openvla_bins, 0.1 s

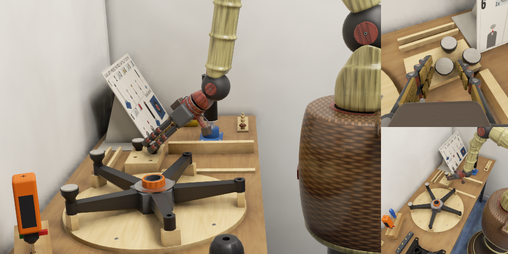R -108 44 1708, -65 57 50, 43 -27 86, 51. Base. Camera 582, -4 -96 -28

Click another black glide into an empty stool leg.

128 129 128 128 128 128 57 128 128 128
